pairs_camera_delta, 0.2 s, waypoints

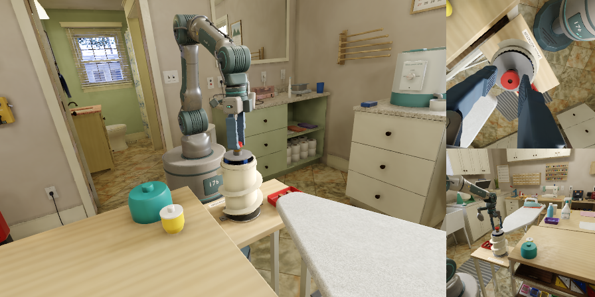R 52 -21 714, 9 94 34, 38 -34 86, 44. Camera 481, -9 -94 -34

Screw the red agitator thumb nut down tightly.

position x=-10 y=+0 z=+1 rotation rx=-2.3 ry=-28.1 rz=-9.6
